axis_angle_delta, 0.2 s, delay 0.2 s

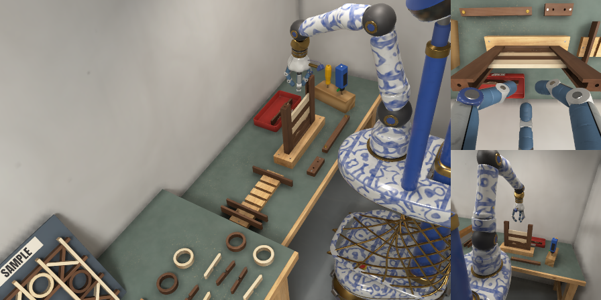R 461 -61 323, 8 -1 -100, 50 86 3, 30, tips 0 -23 146, 20 11 147, -20 12 147. Base. Camera -239 1208 1395, 49 -53 -69, -82 -55 -15

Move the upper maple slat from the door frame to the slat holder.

position: -0.6 0.4 -7.0; rotation: 0.40 0.91 -0.08 0.4; gripper: 3.0; thumb: 0.0 0.0 0.0; index: 0.0 -0.1 0.0; middle: 0.0 0.0 0.0
base: 0.0 0.0 0.0
